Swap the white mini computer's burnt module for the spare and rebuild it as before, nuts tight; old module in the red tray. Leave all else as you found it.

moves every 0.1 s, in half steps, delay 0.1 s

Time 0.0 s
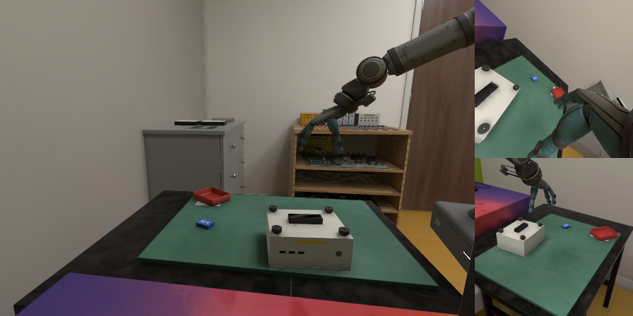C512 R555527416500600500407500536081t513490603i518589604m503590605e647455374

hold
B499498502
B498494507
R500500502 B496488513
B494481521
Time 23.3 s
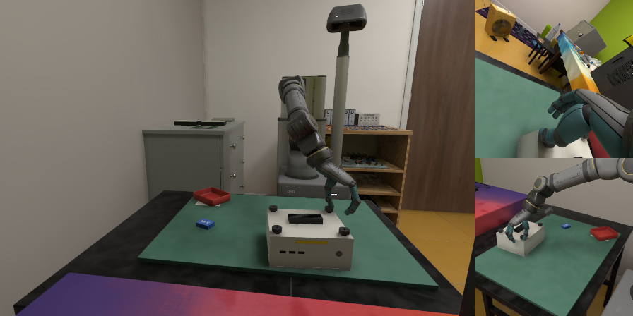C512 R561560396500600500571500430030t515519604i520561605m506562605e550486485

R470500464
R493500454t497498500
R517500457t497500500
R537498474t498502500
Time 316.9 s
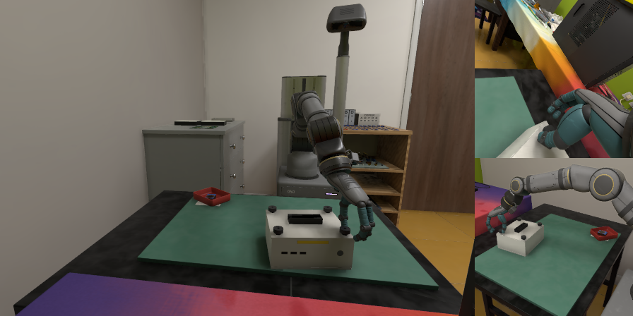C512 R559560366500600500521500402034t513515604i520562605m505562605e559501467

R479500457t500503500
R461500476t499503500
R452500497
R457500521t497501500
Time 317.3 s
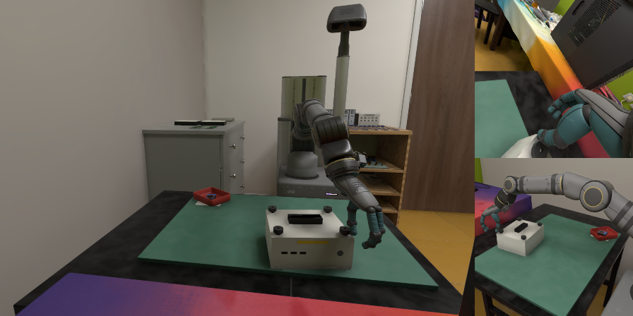C512 R557560360501600500521500402031t515519604i520562605m505562605e559509463

R470500538t497499500
R497500546t498498501
R519500545t499497501
R538500528t500497500
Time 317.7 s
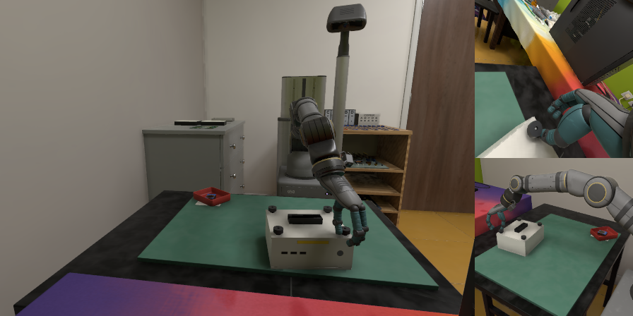C512 R553560365501600500521500402030t511519605i520562605m505562605e556501467

R546500505t502498500
R543498479t503499500
R528498460t504501500
R503498454t503504500
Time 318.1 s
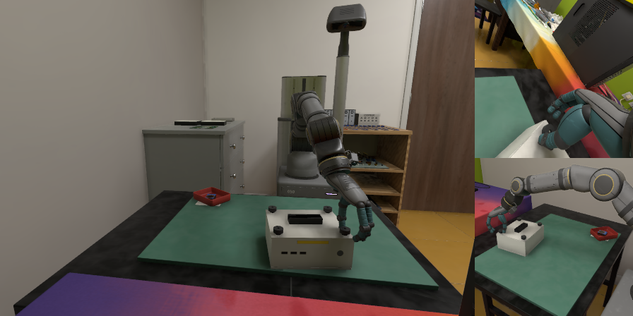C512 R559560366500600500521500402036t512513605i520562605m505562605e559501467

R479500457t501505499
R461500476
R452500495t498503499
R457500521t497501500
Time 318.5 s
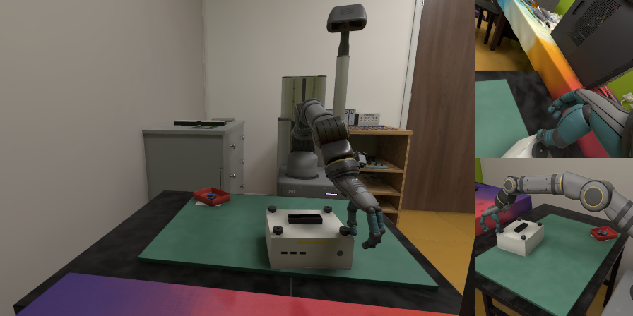C512 R557560360501600500521500402031t516519604i520562605m505562605e559509463

R470500538
R495500548t496496501
R515500547t498494501
R522498535t500494501
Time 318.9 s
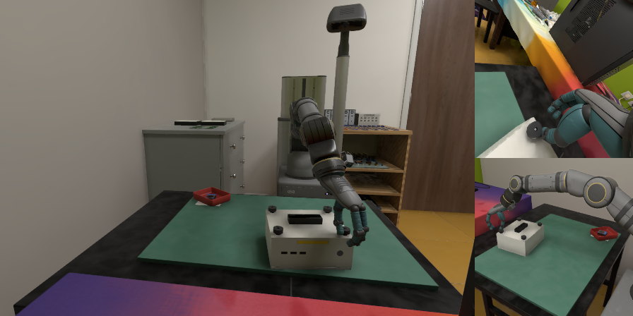C512 R553561365500600500521500402029t511520604i520562605m505562605e556501467

hold
Rt503498500
Rt502500500
Rt501501500
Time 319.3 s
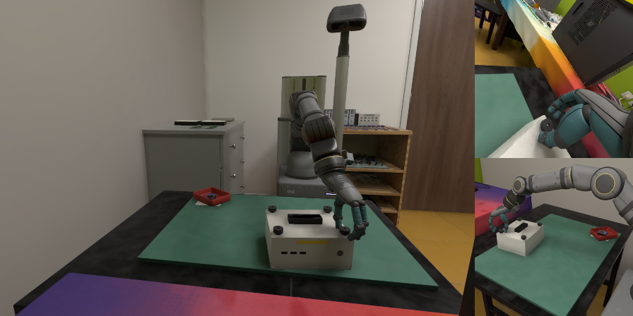C512 R555560368500600500521500402034t512515605i520562605m505562605e557498469

R500500500
Rt500501500
Rt500501500
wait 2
R498500506500486500500t500506500i500494500m500495500
R497500510500466500500t500511500i500488500m500489500
R497500510500434500500t500505499i499497499m500498499
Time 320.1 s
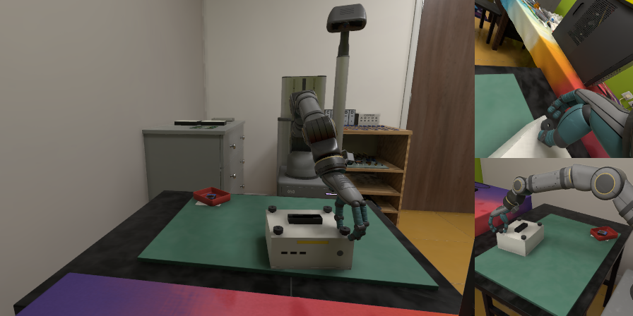C512 R556561368500600500524500403027t513519605i521559606m505559605e556499469

R498498506500408500500t501513496i499496498m500497498
R498500502498414500500t502522491i498493497m500494496
R496498502498440498500t503528487i498489496m499489495
Rt502524489
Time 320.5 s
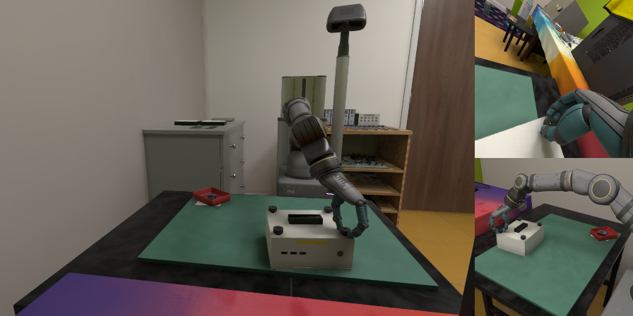C512 R555561369500600500561500420012t515528603i519552604m505554603e550510465

Rt500524489i499488496m499486495
R500498500500514500500
R498498500500542500500t498523489i499488496m501484494
R498498502500572500500t498524488m501484493
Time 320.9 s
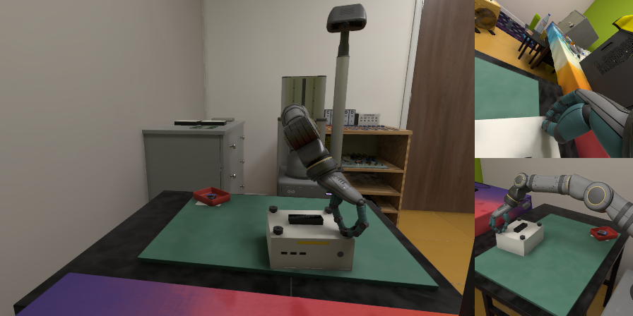C512 R555561370500600500565499424008t517531602i520549603m504554604e550509465

R498498502500592500500
R498500504500606502500
R496500502500610502500t499521491i498494498m499485493
R494500502500608500500t499517493i498497499m499486494
